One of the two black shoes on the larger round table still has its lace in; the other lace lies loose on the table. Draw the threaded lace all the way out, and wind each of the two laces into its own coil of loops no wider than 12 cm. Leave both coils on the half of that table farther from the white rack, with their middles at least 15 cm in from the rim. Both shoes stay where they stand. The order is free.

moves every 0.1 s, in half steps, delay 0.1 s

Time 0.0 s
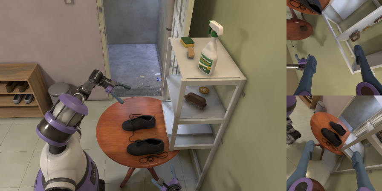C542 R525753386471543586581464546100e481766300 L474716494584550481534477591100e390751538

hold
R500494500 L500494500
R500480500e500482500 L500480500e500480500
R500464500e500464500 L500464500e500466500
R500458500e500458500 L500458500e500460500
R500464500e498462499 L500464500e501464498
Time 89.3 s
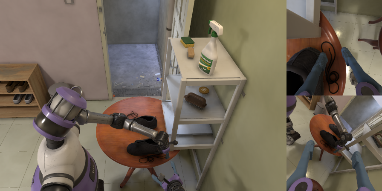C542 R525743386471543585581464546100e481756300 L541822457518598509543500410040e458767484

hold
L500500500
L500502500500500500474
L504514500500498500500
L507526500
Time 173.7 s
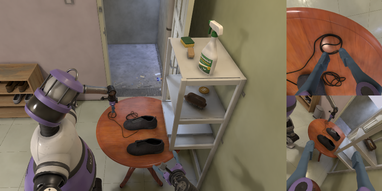C542 R525721386471543585581464546100e482734300 L437820563500600500477500597027e370736529

L501500498500398500500
L500500500502400501500e499530483
L500502500500400500500
L500500500500398500500
L500500500500398500500
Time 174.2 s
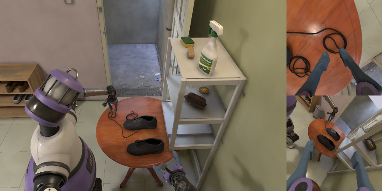C542 R525721386471543585581464546100e482734300 L437820562500600500404500527027e369745523

L500500500500400500500
L500500500500400500500e507534476
L500500500499398502500
L500502500499398502500
L500500500502400501500
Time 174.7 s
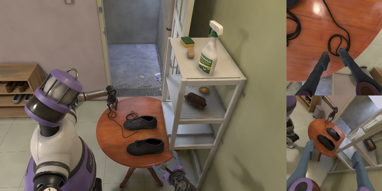C542 R525721386471543585581464546100e481734300 L437820563500600500423500436027e372753517

L500500500502400501500e515536471
L500500500500400500500
L501500498500398500500
L500500500500398500500
L500500500500400500500
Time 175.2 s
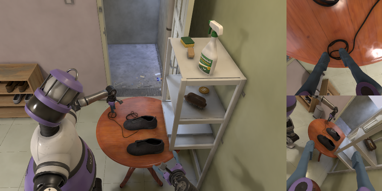C542 R525721386471543585581464546100e481734300 L437820562500600500499500400027e375761511

L498504499500410500500e527530470
L493516491500440500500e521532464
L488528486499470502500e516532461
L486532485499482502500e517530459
L488532486502488501500e514524464
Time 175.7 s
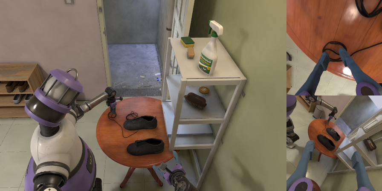C542 R525721386471543585581464546100e482734300 L435823561500600500561499421027e381769502

L492530493502500501500e506512478
L497524498500506500500
L500514500500506500500
hold
hold
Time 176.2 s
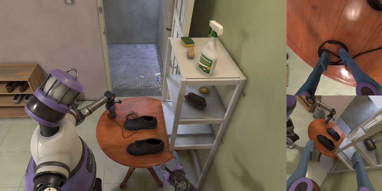C542 R525721386471543585581464546100e481734300 L433831559500600500563500422027e383772497

L500498500500544500519
L501500498500588500500
L499500497500604500500
L500500496500606500500
L499500495500606500500
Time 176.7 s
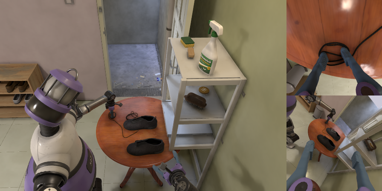C542 R525721386471543586581464546100e481734300 L433830559500600500515500401045e377768502

L499500495498604499500e473472526
L500502493498604499500
L501502491500606500500
L500500493500606500500
L500500493498604499500
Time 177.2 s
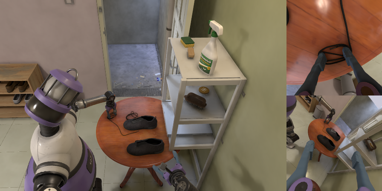C542 R525721386471543586581464546100e481734300 L433830557499600500418500443046e369758512

L501502491498604499500e487470522
L501502491500606500500e490472522
L501500491500604500500e490468524
L501502491498604499500e492464525
L499502490498604499500e496466523
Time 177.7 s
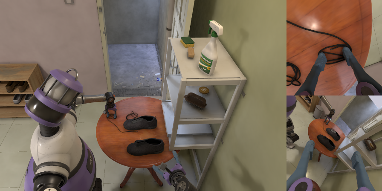C542 R525721386471543586581464546100e482734300 L433830554499600500404499528046e366751518

L499500490500606500500e497468521
L502502489500606500500
L500502488498604499500
L498502487498606499500
L500502488500606500500
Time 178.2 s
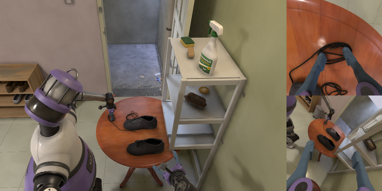C542 R525721386471543586581464546100e481734300 L433830551500600500472500596046e366741525

L500500488500604500500e507476516
L500500488500604500500
L501502487498606499500
L499502486499606502500
L499500486499606502500
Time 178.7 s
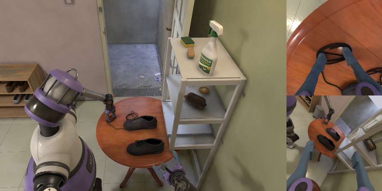C542 R525721386471543586581464546100e481734300 L433830548500600500566500575046e368732530

L501502487500604500500e507476511
L501502487498604499500e508482510
L499500486499606502500e510478511
L499502486500606500500
L499502486500606500500
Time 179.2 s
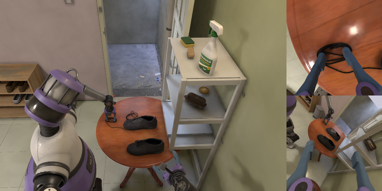C542 R525721386471543586581464546100e482734300 L433830544500600500599500485046e371725533

L497500485500604500500
L500502484499598502500
L501502491499562502500
hold
hold
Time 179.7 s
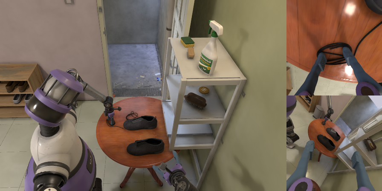C542 R525721386471543586581464546100e482734300 L433830540500600500552500414046e375720536

hold
L494502487500502500500
L488502472e493490500
L483500455500504500500e493490500
L482502440500504500500e495488501
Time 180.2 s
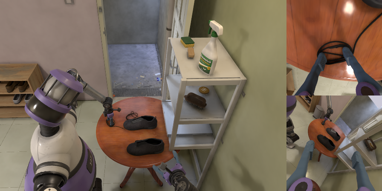C542 R525721386471543586581464546100e482734300 L431830536500600500550500414046e374718536

L488502435e494500499
L494502431e488518493
L502500429500496500500e484532488
L510500432500492500500
L518502434500492500500
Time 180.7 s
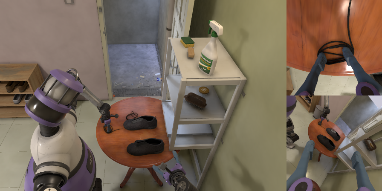C542 R525721386471543585581464546100e482734300 L429830520500600500550500413046e372721535

L524502435500490500500
L527500442500484500500
L532500449500478500500
L540502456500472500500
L546502462498466499500
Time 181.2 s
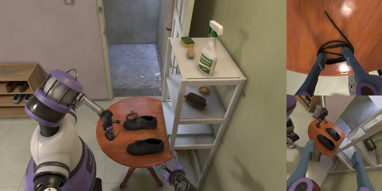C542 R525721386471543585581464546100e482734300 L436830503500600500561500421046e370736529

L549502468500464500500
L551502477500464500500e522562462
L549502485500464500500e523554465
L545500491500466500500e524542470
L545500499500466500500
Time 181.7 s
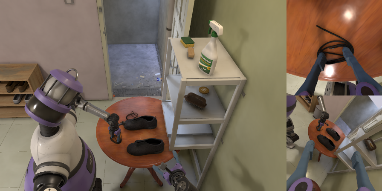C542 R525721386471543585581464546100e482734300 L449830496500600500584500445046e376753519

L545502503500466500500
L542502504500468500500
L537502503500472500500
L527502505501478498500
L517502503501486498500
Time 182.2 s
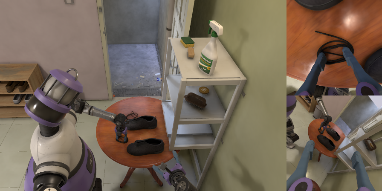C542 R525721386471543585581464546100e481734300 L461830496500600500597500475046e385762512

L509500501500494500500
hold
L500502500
hold
L502502501
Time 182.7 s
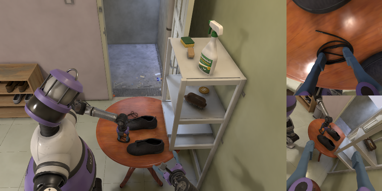C542 R525721386471543586581464546100e481734300 L463830496500600500598500480046e385762512

L514502508500496500500
L529500515500492500500e522512490
L543502521500488500500
L551502523500486500500
L548502526500486500500
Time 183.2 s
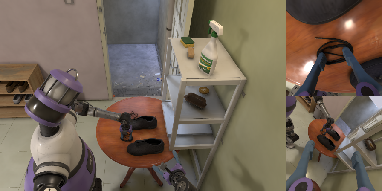C542 R525721386471543586581464546100e482734300 L470830499500600500599500487046e390764510

L540502523500488500500
L533500522500490500500
L529502522500490500500
L525502521501490498500
L521500519503492499500e519504491
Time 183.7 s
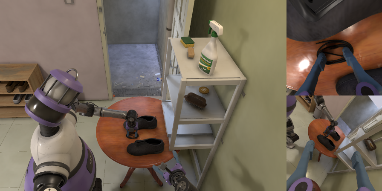C542 R525721386471543586581464546100e482734300 L480830506500600499600500497046e400765509

L513502513
L505502503500498500500
hold
hold
L500502500500486500490
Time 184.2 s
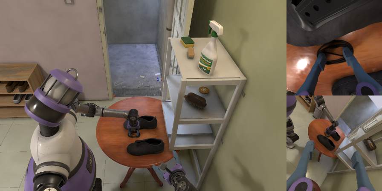C542 R525721386471543585581464546100e481734300 L482830508500600500600500501046e403765508

L500502500500476500490
L499502502500482500490
L500498500
L500482500500498500494
L499462502500500500500
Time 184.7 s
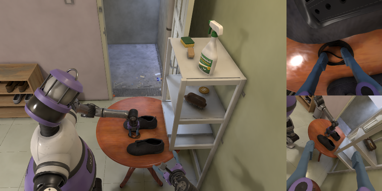C542 R525721386471543585581464546100e481734300 L482829508500600500599500513036e403766507

L499436513
L496422526e496480526
L498446520
hold
hold
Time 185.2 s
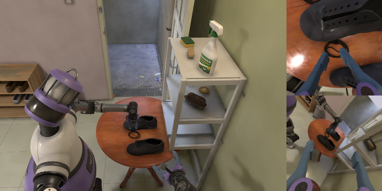C542 R525721386471543586581464546100e482734300 L482815511500600500599500513030e402762512

hold
hold
L500500500
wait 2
L497488505
L493474512
L486458524
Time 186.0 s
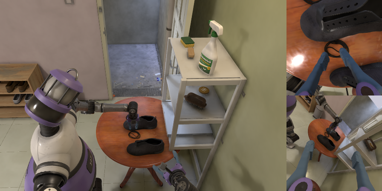C542 R525721386471543585581464546100e482734300 L482814512500600500599500513030e401762512

L479448536
L477452558e482474527
L478464580e484472528
L481482591e488470528
L485494596e494472522
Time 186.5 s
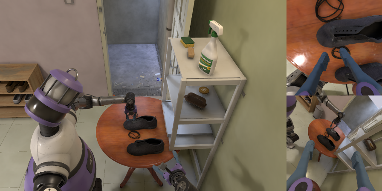C542 R525721386471543586581464546100e482734300 L476802528500600500599500513030e396754521

L490504596e503476518
L496512597500498500500e514480515
L501522596502494501500e528486507
L508528593503490499500e540490503
L512532582503488499500e549492499
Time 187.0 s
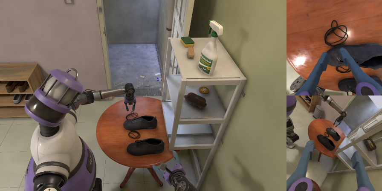C542 R525721386471543586581464545100e481734300 L475805554500600499599500516030e402749524

L513530568502490501500e553492497
L511524548502494501500
L508516530503496499500
L505508515
hold
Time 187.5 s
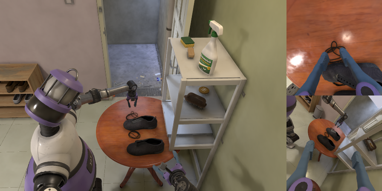C542 R525721386471543585581464546100e482734300 L477811569500600500597500523030e412747523

L502500501500500500500
hold
hold
L499502497500460500493
L500504496500420500500
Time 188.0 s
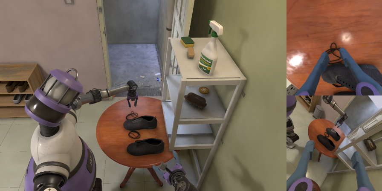C542 R525721386471543585581464546100e482734300 L477812569500600500597500523030e412747523

L501506491500406500500e502518485
L502508489500406500500e503522483
L501510487500406500500e500520484
L500512484502404501500e499520483
L499514483502404501500e494514490
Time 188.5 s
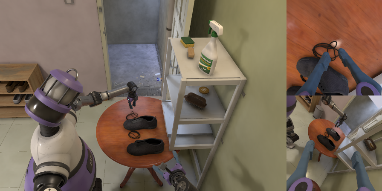C542 R525721386471543585581464546100e482734300 L478813567500600500548500588023e413751520

L500514481500406500500
L500514481500406500500e493512491
L501516479500406500500e493512491
L502516480500406500500e492510493
L502514480500406500500e493510491
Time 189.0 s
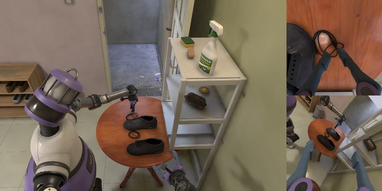C542 R525721386471543585581464546100e481734300 L478817561500600500461500592023e411755517

L501512482500404500500e492508493
L500512484500404500500e493510491
L499512486500406500500e494508494
L500510488500406500500e497506494
L501506491500406500500e498504496
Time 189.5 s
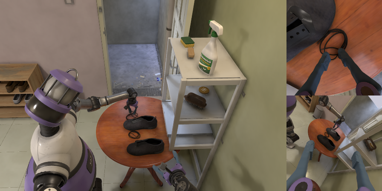C542 R525721386471543585581464546100e482734300 L478821557500600500404500526023e410757515

L501504494500410500500e498504496
L501512498500438500500
L500522500500470500500
L500526500500486500500
L500526500500490500500e503498499
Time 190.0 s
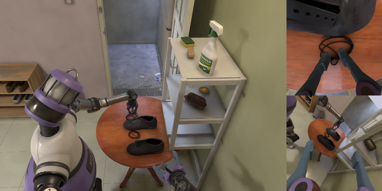C542 R525721386471543585581464546100e482734300 L478824555500600500407500462023e410759514

L500526500500498500500e502494504
L499524502500510500500e502494504
L498516499500544500500
L498504499501578498500
L498500499500592500500
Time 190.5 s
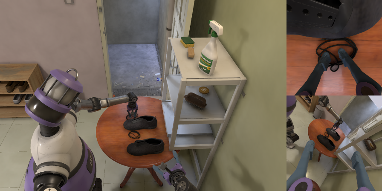C542 R525721386471543585581464546100e482734300 L478831555500600500404500473023e411758514

L498500499500594500500
L498500499500592500500
L499500497498594499500e496492507
L498500499498594499500
L498502499500594500500
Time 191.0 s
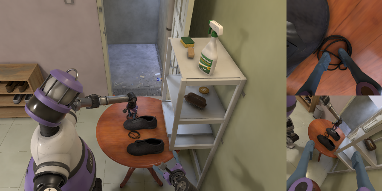C542 R525721386471543586581464546100e482734300 L477830555500600500424500564023e409754519

L498500499500594500500
L498500499500594500500
L499500497500594500500
L498500499500594500500e497494505
L500500500500594500500
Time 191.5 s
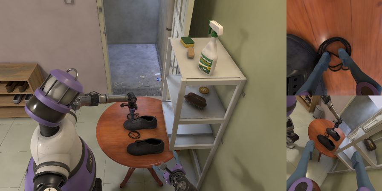C542 R525721386471543586581464546100e481734300 L477830554500600500503500600023e408751521

L500500500500594500500
L500500500500594500500
L500500500500594500500
L500500500500594500500
L499500502500594500500
